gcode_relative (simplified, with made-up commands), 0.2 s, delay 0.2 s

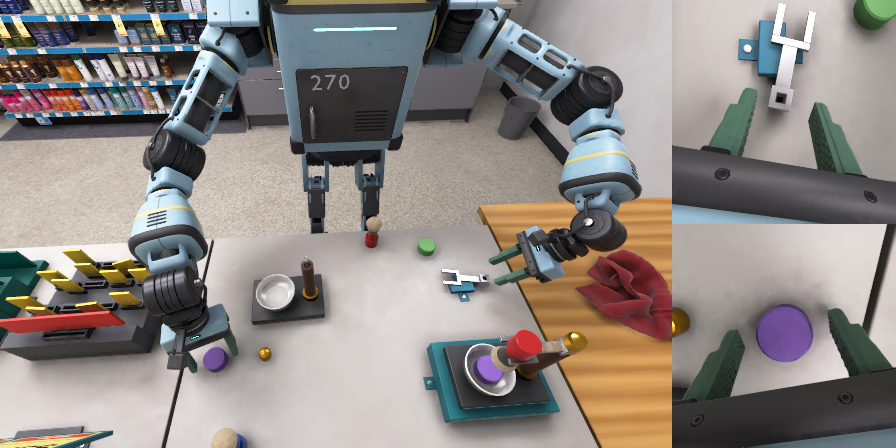R 611 -330 827, 25 8 -97, 32 -95 1, 73. L 470 326 865, -10 -57 -82, -99 17 0, 46. Base. Camera 816 -92 1491, -64 5 -77, 7 100 0

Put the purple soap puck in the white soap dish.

T1 G91 G1 X0.0 Y-0.1 Z-0.3 A0.0 B0.0 C0.0 S42.3
